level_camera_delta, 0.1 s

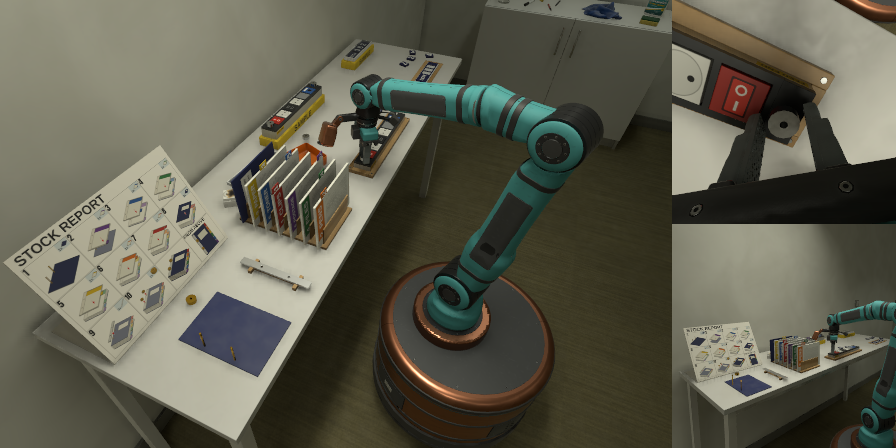R 101 818 1156, 0 100 0, 22 0 -97, 35. Camera 873, 1 70 72, 100 -1 0

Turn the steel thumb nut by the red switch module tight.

R500500500500430500500
